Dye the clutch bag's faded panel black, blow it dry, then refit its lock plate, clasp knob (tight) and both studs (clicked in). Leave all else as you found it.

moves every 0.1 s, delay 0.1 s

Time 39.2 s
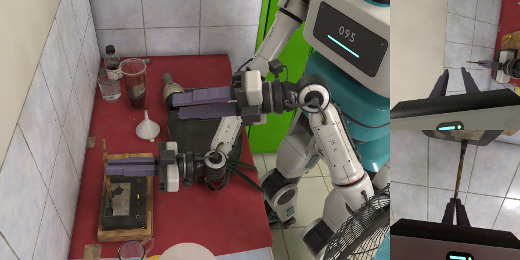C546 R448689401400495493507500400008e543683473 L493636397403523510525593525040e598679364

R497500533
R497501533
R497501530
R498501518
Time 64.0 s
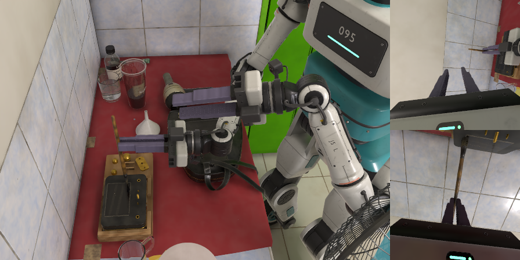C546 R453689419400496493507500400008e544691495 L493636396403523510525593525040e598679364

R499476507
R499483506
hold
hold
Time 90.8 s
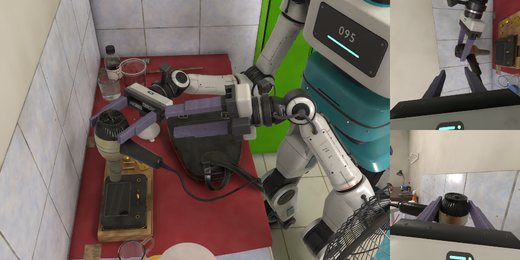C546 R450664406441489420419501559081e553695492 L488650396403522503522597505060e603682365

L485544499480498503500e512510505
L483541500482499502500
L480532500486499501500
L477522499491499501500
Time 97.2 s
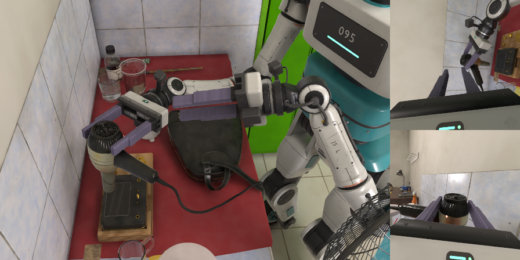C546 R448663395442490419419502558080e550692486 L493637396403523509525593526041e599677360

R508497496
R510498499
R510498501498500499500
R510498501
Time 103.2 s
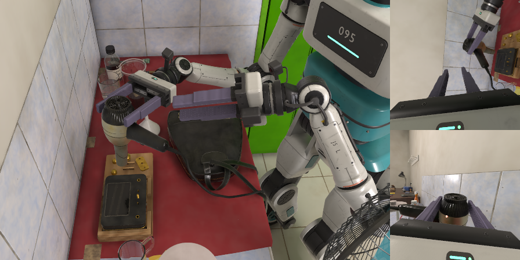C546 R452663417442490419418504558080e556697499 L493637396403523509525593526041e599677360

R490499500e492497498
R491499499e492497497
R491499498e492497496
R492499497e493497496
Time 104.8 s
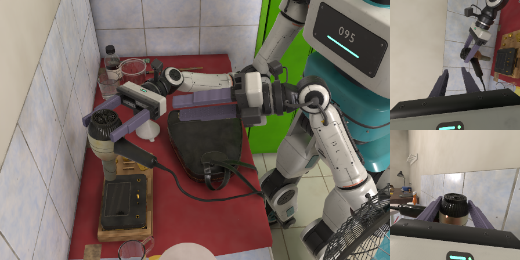C546 R446663405442490419418504558080e550693490 L493637396403523509525593526041e599677360

hold
hold
hold
hold
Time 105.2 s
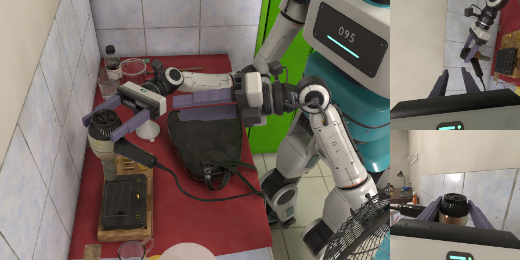C546 R446663405442490419418504558080e550693490 L493637396403523509525593526041e599677360

hold
hold
hold
hold
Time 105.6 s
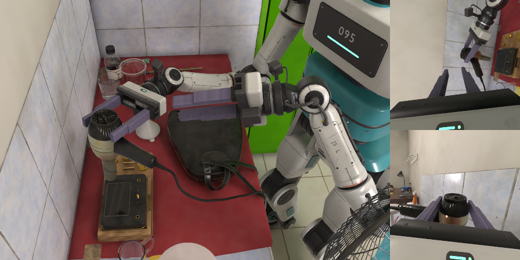C546 R446663405442490419418504558080e550693490 L493637396403523509525593526041e599677360

hold
hold
R500498488
R501498477
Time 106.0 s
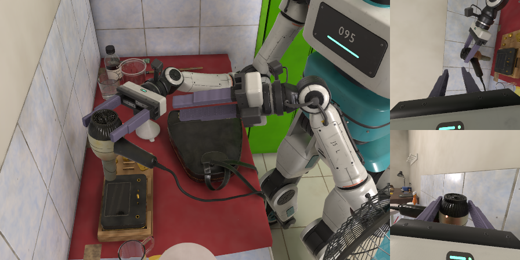C546 R446663405442490419419504558080e550693490 L493637396403523509525593526041e599677360

R502498476
R502500482
R501499488
R502499492
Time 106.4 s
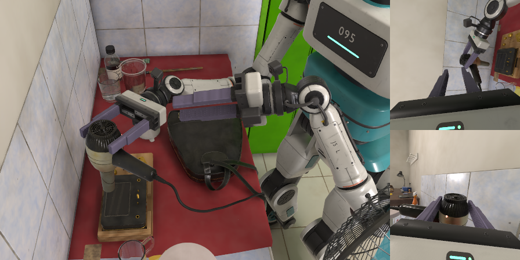C546 R446663395442490419418504558080e549691485 L493637396403523509525593526041e599677360

R505498496
R508498498
R509499499
R510499500
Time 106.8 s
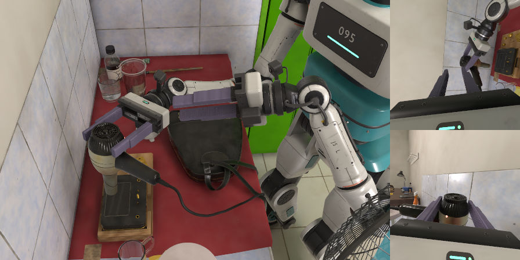C546 R449663394442491419419504558080e550692483 L493637396403523509525593526041e599677360

R510498501
R509499502
R509499503
R508499504e509503499
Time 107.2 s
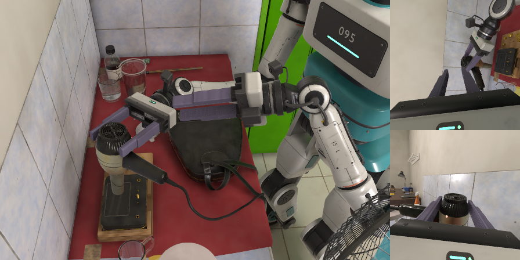C546 R453663394442490419419504558080e554693483 L493637396403523509525593526041e599677360

R505499506e506502500
R501498508e502502504
R499499513e500502509
R498499518e500503512
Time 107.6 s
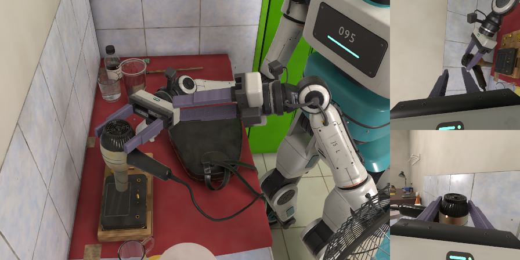C546 R455663397442490419419504558080e557694484 L493637396403523509525593526041e599677360

R498499524e500504515
R498499527e501504517
R498499527e500504518
R498498525e500503517
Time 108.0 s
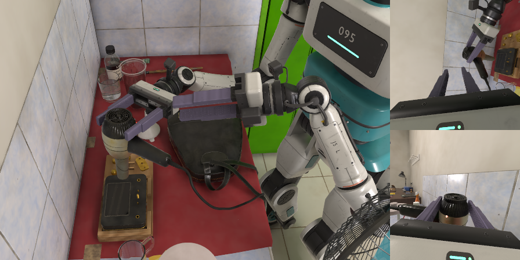C546 R454663408442490419419505558080e557696491 L493637396403523509525593526041e599677360

R498499520e501502513
R499498515e500501509
R498499510e499500506
R496499507e497499503
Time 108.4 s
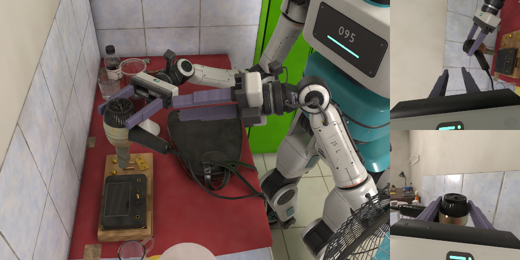C546 R453663416442490419419504558080e557697497 L493637396403523509525593526041e599677360

R493499504e495499501
R491499502e493498500
R490499500e492497498
R490498500e492497498
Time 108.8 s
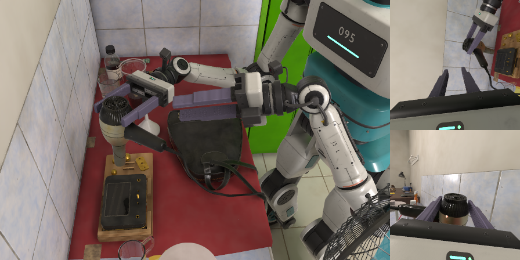C546 R450663418442490419419504558080e555696498 L493637396403523509525593526041e599677360

R491499499e493497498
R491499498e493497497
R493499496e494497495
R495499495e496497495
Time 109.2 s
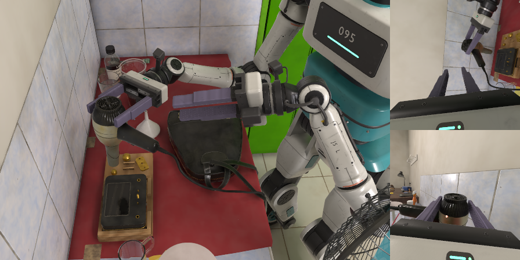C546 R446663417442490419418504558080e551695498 L493637396403523509525593526041e599677360

R497498492e498498493
R500498489e499499491
R502499484e500499489
R502498480e500497486
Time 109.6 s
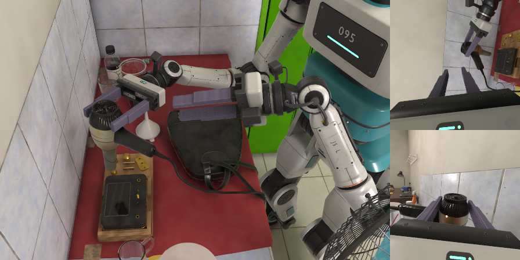C546 R445663413442490419418504558080e550694495 L493637396403523509525593526041e599677360

R501498475e500496482
R502499472e499496480
R502499474e500496482
R502498478e500496484
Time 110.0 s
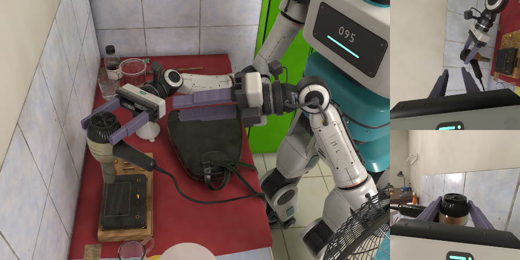C546 R446663402442490419418504558080e549693489 L493637396403523509525593526041e599677361

R502499483e500496488
R502498488e500497491
R504499492e502499493
R506499495e505501495
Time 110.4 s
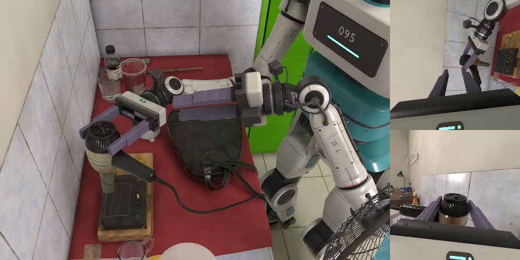C546 R447663395442490419418504558080e549691484 L493637396403523509525593526041e599677361

R507499497e507502497
R509499499e508503497
R510499500e509504498
R510498501e509503499
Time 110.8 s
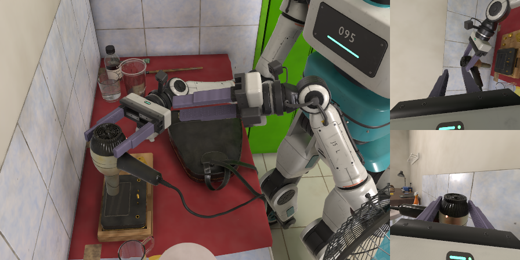C546 R450663394442490419419504558080e552692482 L493637396403523509525593526041e599677361

R510499502e509503500
R509498503e509503500
R506498504e506503501
R504499506e504502503
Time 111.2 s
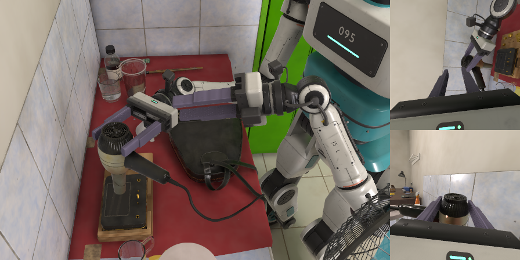C546 R454663395442490419419504558080e556693483 L493637396403523509525593526041e599677361

R502499509e502502505
R500499513e501503508
R499499518e500504511
R498498523e500504515
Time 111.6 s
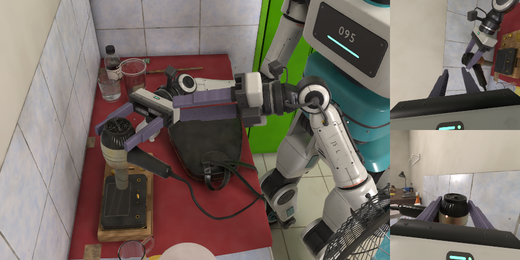C546 R455663399442490419419505558080e557695485 L493637396403523509525593526041e599677360

R498498527e500504517
R498499528e500503518
R498499525e500503516
R498499521e500502513
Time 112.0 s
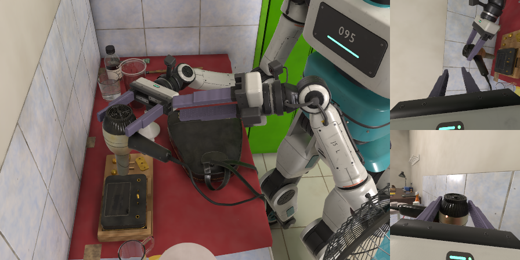C546 R454662411442490419419505558080e557696493 L493637396403523509525593526041e599677360

R499499515e500501509
R498499510e500500506
R496499506e497499503
R493499504e494498501
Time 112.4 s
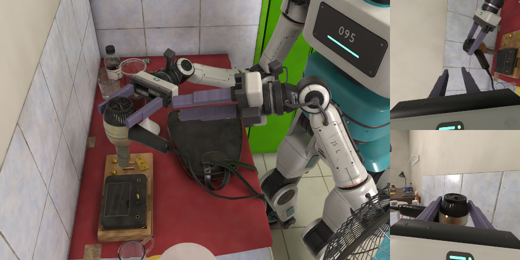C546 R453663417442490419419504558080e557697497 L493637396403523509525593526041e599677360

R491499502e493498500
R490499500e492497499
R490498500e492497498
R491499499e492497497
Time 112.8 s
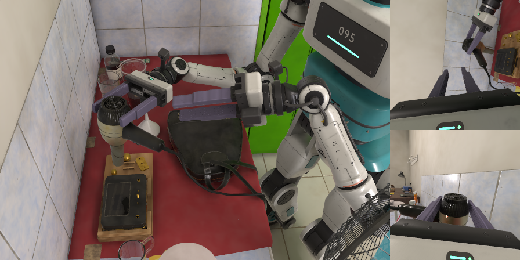C546 R449663417442490419418504558080e554696498 L493637396403523509525593526041e599677360

R493499496e494497495
R495498492e495497493
R499498489e499498491
R503499487e502500490
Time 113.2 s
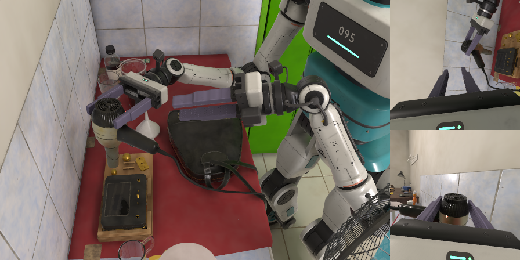C546 R446663415442490419418504558080e551695497 L493637396403523509525593526041e599677360

R506498485e504500489
R507498484e504500489
R507498484e504500489
R506499486e504500490
